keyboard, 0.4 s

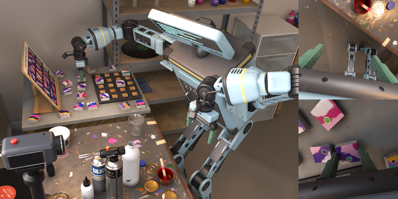R -355 984 1590, 0 100 1, -23 -1 97, 45. L 241 813 934, -1 100 1, -60 -2 80, 110. Base. Camera 1026, 3 58 81, 100 -5 0

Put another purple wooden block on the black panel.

R> d39 r17 s34 e24 x12
